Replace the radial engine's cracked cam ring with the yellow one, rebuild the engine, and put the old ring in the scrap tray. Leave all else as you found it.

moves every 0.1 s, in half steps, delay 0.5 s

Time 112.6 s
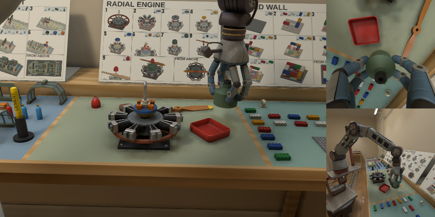C524 R543567431500600500453500588051t519466646i518533647m482533646r482467646e490463367

R417458462500522502500
R417460460500522500500
R415462458498520500500
R415466460498520502500
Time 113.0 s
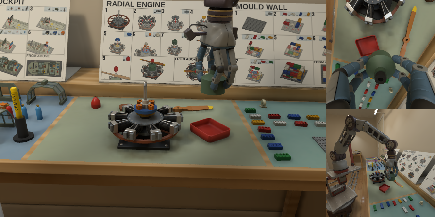C524 R531556425501600500466500594051t519466646i518533647m482533646r482467646e481450361

R415470460500522502500
R417476460500522502500
R425484463500518502500
R448506476498512502500
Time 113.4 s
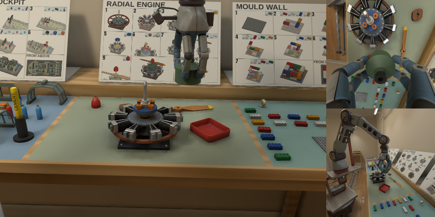C524 R513547417501600500481500598051t519466646i518533647m482533646r482467646e469436351

R473524488498508500500
R490544497
R496552498
R500554500
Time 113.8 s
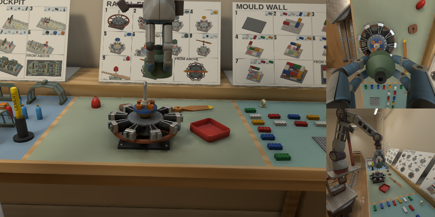C524 R495541408501600501497499600051t519466646i518533647m482533646r482467646e457427341

R500546498
R502534500
R500522500
R500510500
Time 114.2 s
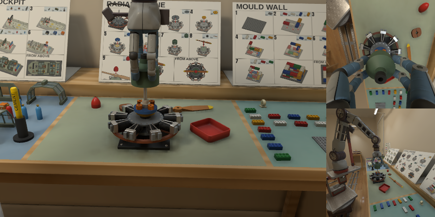C524 R489547405501600500502500600051t519466646i518533647m482533646r482467646e454425340

R500504500
hold
hold
R500504500
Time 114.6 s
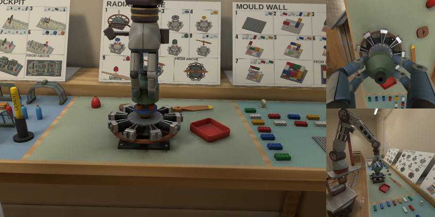C524 R489556405500600500502500600051t519466646i518533647m482533646r482467646e457428345

R500510500
R498512500
R498512500
hold
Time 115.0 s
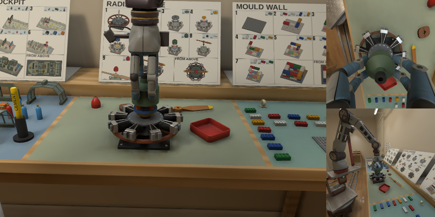C524 R489557405500600500502500600051t519466646i518533647m482533646r482467646e457429346

hold
hold
R500510500
R500520500
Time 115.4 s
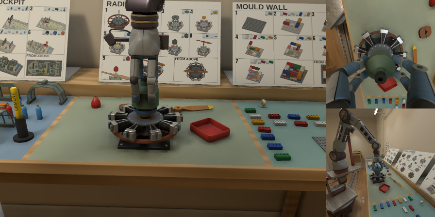C524 R489559405500600500502500600051t519466646i518533647m482533646r482467646e458430347

R500528500
R500532500
R500526500
R500516500
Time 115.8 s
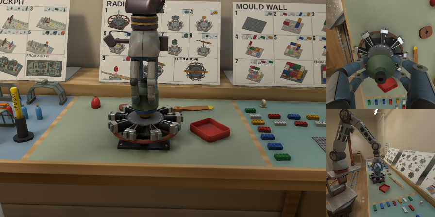C524 R489560405500600500502500600051t519466646i518533647m482533646r482467646e458430347

R500508500
hold
hold
R500500500t500507499i501488497m501488498r501512498
